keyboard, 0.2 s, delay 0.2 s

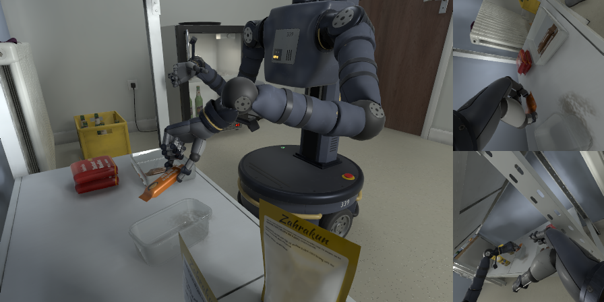R -129 110 1024, 48 11 -87, -88 3 -48, 96, tips 15 -12 123, 21 106 124, 4 106 125, -13 107 122, -28 104 102. L -119 273 557, -40 83 -40, 72 1 -69, 17, tips 15 -25 124, 16 -70 126, 6 -45 64, -10 -42 56, -22 -42 51. Camera 781, -1 37 93, 100 2 0

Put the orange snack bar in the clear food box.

L> d6 f5 s22 i2 q1 l2 x15
